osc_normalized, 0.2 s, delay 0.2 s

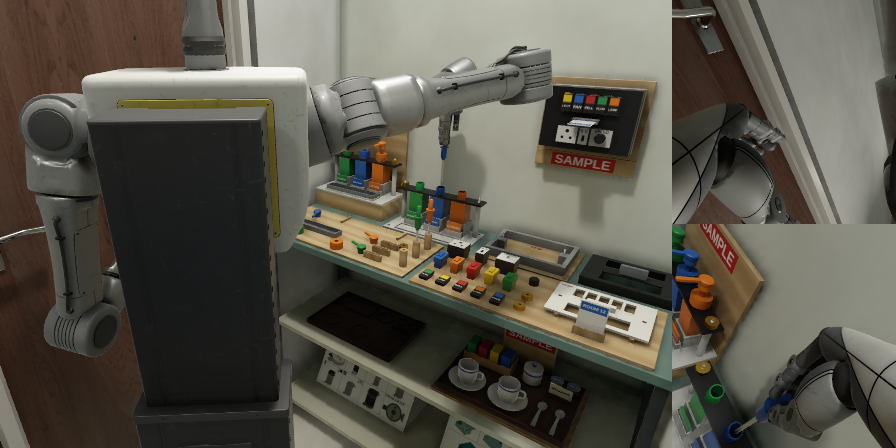R 681 -579 299, 0 0 -100, 98 -21 0, 6, tips 17 39 134, 25 60 136, 7 61 136, -11 43 69. L 204 317 441, -28 33 90, 0 -94 35, 104, tips 9 10 133, 25 -112 135, 6 -113 135, -11 -113 131. Base. Camera -701 -161 612, 92 -5 -39, -6 -100 0

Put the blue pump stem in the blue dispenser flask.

[0.004, 0.003, -0.181, 0.000, 0.000, 0.000, 0.93, 0.000, 0.000, 0.000, 0.000, 0.000, 0.000, 0.000, 0.000, 0.000, 0.000, 0.000, 0.000, 0.000, 0.000, 0.000, 0.000, 0.000, 0.000, -1.00, 0.000, 0.000, 0.000, 0.000, 0.000, 0.000, 0.000, 0.000, 0.000, 0.000, 0.000, 0.000, 0.000, 0.000, 0.000]
